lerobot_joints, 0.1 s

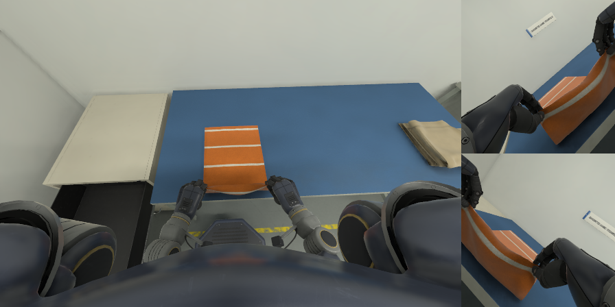R joints 10 -60 8 123 105 -34 -111, 274 -161 325, 54 18 -82, 78 25 57, 0, tips 17 46 121, 20 59 126, 4 53 124, -12 50 122, -28 51 109. L joints -12 -60 -11 123 15 8 -24, 272 91 326, 54 -17 -82, -78 25 -57, 0, tips 19 -47 121, 19 -61 126, 5 -55 125, -12 -50 122, -28 -52 109. Torso joints 648. Base. Head -3 60. Camera 96 -3 904, 50 -3 -87, -5 -100 0
{"right_j1.pos": 10.4, "right_j2.pos": -60.3, "right_j3.pos": 7.9, "right_j4.pos": 123.0, "right_j5.pos": 104.7, "right_j6.pos": -33.9, "right_j7.pos": -111.0, "right_grip.pos": 0, "right_thumb_x.pos": 17.2, "right_thumb_y.pos": 45.5, "right_thumb_z.pos": 121.3, "right_index_x.pos": 19.9, "right_index_y.pos": 59.4, "right_index_z.pos": 126.4, "right_middle_x.pos": 3.8, "right_middle_y.pos": 53.3, "right_middle_z.pos": 124.1, "right_ring_x.pos": -12.1, "right_ring_y.pos": 49.5, "right_ring_z.pos": 122.0, "right_little_x.pos": -27.8, "right_little_y.pos": 51.3, "right_little_z.pos": 109.2, "left_j1.pos": -11.8, "left_j2.pos": -60.0, "left_j3.pos": -10.6, "left_j4.pos": 123.1, "left_j5.pos": 15.2, "left_j6.pos": 8.4, "left_j7.pos": -24.1, "left_grip.pos": 0, "left_thumb_x.pos": 18.6, "left_thumb_y.pos": -47.1, "left_thumb_z.pos": 121.2, "left_index_x.pos": 18.7, "left_index_y.pos": -60.6, "left_index_z.pos": 126.4, "left_middle_x.pos": 4.5, "left_middle_y.pos": -54.8, "left_middle_z.pos": 124.7, "left_ring_x.pos": -12.4, "left_ring_y.pos": -50.1, "left_ring_z.pos": 122.0, "left_little_x.pos": -27.7, "left_little_y.pos": -51.9, "left_little_z.pos": 109.5, "t1.pos": 647.6, "forward.pos": 0.0, "left.pos": 0.0, "turn_left.pos": 0.0, "pan.pos": -2.9, "tilt.pos": 60.2}

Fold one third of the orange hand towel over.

{"right_j1.pos": 5.6, "right_j2.pos": -56.2, "right_j3.pos": 7.8, "right_j4.pos": 125.2, "right_j5.pos": 97.2, "right_j6.pos": -28.6, "right_j7.pos": -100.5, "right_grip.pos": 0, "right_thumb_x.pos": 19.7, "right_thumb_y.pos": 72.9, "right_thumb_z.pos": 105.4, "right_index_x.pos": 19.8, "right_index_y.pos": 34.2, "right_index_z.pos": 115.3, "right_middle_x.pos": 4.3, "right_middle_y.pos": 46.0, "right_middle_z.pos": 120.2, "right_ring_x.pos": -12.1, "right_ring_y.pos": 49.5, "right_ring_z.pos": 122.0, "right_little_x.pos": -27.8, "right_little_y.pos": 51.3, "right_little_z.pos": 109.2, "left_j1.pos": -10.4, "left_j2.pos": -55.8, "left_j3.pos": -9.8, "left_j4.pos": 125.2, "left_j5.pos": 15.4, "left_j6.pos": 2.4, "left_j7.pos": -23.9, "left_grip.pos": 0, "left_thumb_x.pos": 19.8, "left_thumb_y.pos": -72.7, "left_thumb_z.pos": 106.3, "left_index_x.pos": 19.8, "left_index_y.pos": -35.0, "left_index_z.pos": 115.4, "left_middle_x.pos": 4.8, "left_middle_y.pos": -45.9, "left_middle_z.pos": 119.9, "left_ring_x.pos": -12.4, "left_ring_y.pos": -50.1, "left_ring_z.pos": 122.0, "left_little_x.pos": -27.6, "left_little_y.pos": -51.9, "left_little_z.pos": 109.5, "t1.pos": 647.7, "forward.pos": 0.0, "left.pos": 0.1, "turn_left.pos": 0.0, "pan.pos": -2.9, "tilt.pos": 60.2}
